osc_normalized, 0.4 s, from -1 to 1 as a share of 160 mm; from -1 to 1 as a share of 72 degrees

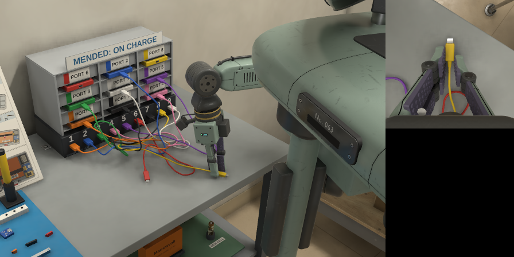R 515 92 21, -11 -14 -98, -78 62 0, 12. Base. Camera -392 490 737, 80 -29 -52, -33 -94 2

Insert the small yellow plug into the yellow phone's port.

[0.015, 0.017, 0.144, -0.001, -0.001, -0.042, 1.00, 0.000, 0.000, 0.000]
